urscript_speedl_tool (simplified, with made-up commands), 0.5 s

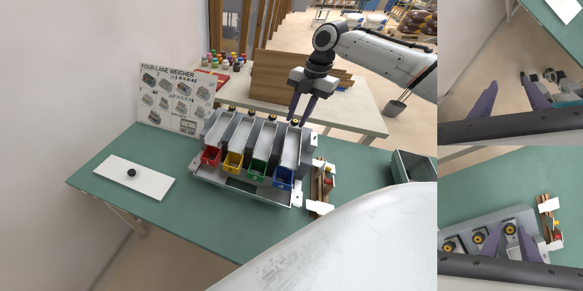R 278 373 483, 0 100 -1, 67 -1 -74, 37. L -412 269 -11, 0 100 0, 89 0 46, 61. Base. Head -27 46. Camera 1360, 0 72 69, 100 0 0

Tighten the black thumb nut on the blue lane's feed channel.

right: speedl(in_tool([-0.001, 0.001, 0.000, 0.00, 0.01, -1.96]), a=5)
right: rq_move(181)
left: speedl(in_tool([0.000, 0.000, 0.000, 0.00, 0.00, 0.00]), a=5)
left: rq_move(134)
set_base([0.000, 0.000, 0.000])
set_head([0.00, 0.00])
